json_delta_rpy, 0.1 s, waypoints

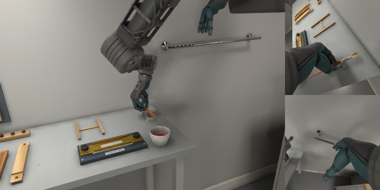R 409 -23 394, 6 12 -99, 97 -24 3, 96, tips 15 -12 123, 21 106 124, 4 106 125, -13 107 122. L 491 245 55, 4 -37 -93, 14 -92 37, 7, tips 15 -34 124, 23 -55 125, 7 -57 125, -10 -42 57. Camera -428 551 477, 89 -29 -35, -33 -94 -5

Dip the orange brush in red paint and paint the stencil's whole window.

{"right": {"position": {"x": -0.5, "y": -0.2, "z": 0.1}}, "left": {"position": {"x": -31.6, "y": 0.3, "z": 30.0}, "rotation": {"roll": -11.8, "pitch": 4.7, "yaw": 11.5}, "grip": 0.00, "thumb": {"thumb_x": 1.2, "thumb_y": -12.7, "thumb_z": -4.4}, "index": {"index_x": -0.9, "index_y": 5.9, "index_z": -2.6}, "middle": {"middle_x": -0.5, "middle_y": 5.6, "middle_z": -2.6}, "ring": {"ring_x": 0.0, "ring_y": 0.0, "ring_z": -0.1}}}
